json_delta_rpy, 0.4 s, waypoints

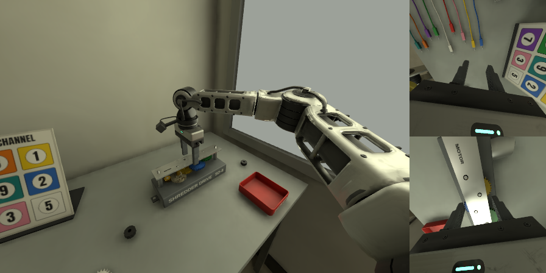R 513 -171 115, 0 0 -100, 98 20 0, 62. L 382 365 182, 0 0 -100, 98 -21 0, 40. Base. Camera 122 -40 413, 79 -39 -47, -44 -90 0

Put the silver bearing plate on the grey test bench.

{"right": {"position": {"x": -0.5, "y": -0.7, "z": -3.3}, "rotation": {"roll": 0.1, "pitch": -0.1, "yaw": 0.1}}, "left": {"position": {"x": 0.4, "y": 1.4, "z": 0.7}, "rotation": {"roll": 0.3, "pitch": 0.0, "yaw": 0.0}}, "base": {"forward": 0.1, "left": 0.0, "turn_left": 0.0}}
